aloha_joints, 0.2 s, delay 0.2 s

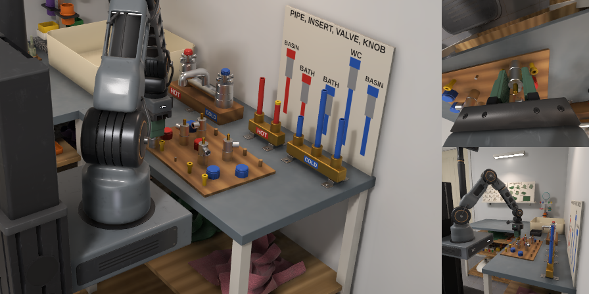R joints -46 31 114 1 35 -129, 348 300 821, 0 1 -100, 10 99 1, 25. Torso joints 450. Base. Camera -546 -1057 1667, 56 67 -48, 79 -62 5
[-0.802, 0.544, 1.987, 0.011, 0.608, -2.243, 0.27, 0.450, 0.000, 0.000, 0.000]

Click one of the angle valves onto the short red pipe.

[-0.800, 0.527, 1.987, 0.009, 0.624, -2.227, 0.13, 0.450, 0.000, 0.000, 0.000]
